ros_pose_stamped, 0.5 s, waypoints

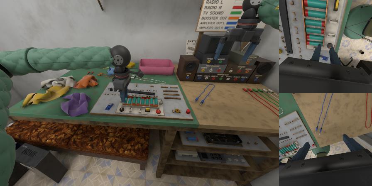R 727 -306 1087, 0 0 -100, 0 -100 0, 110. L 547 182 905, 0 0 -100, -100 -1 0, 28. Base. Camera 148 18 1232, 80 17 -57, 21 -98 0
right_pose: {position: {x: 0.7272, y: -0.3056, z: 1.0874}, orientation: {x: 1.000, y: 0.000, z: -0.001, w: 0.000}}
right_gripper: {position: 0.1100}
left_pose: {position: {x: 0.5466, y: 0.1821, z: 0.9048}, orientation: {x: 0.710, y: -0.704, z: 0.003, w: 0.000}}
left_gripper: {position: 0.0280}
base: {forward: 0.0000, left: 0.0000, turn_left: 0.000}

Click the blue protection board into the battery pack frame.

right_pose: {position: {x: 0.7268, y: -0.3046, z: 1.0878}, orientation: {x: 1.000, y: 0.000, z: -0.001, w: 0.001}}
left_pose: {position: {x: 0.5493, y: 0.2770, z: 0.8797}, orientation: {x: 0.680, y: -0.734, z: 0.002, w: 0.001}}
base: {forward: 0.0000, left: -0.0001, turn_left: 0.000}
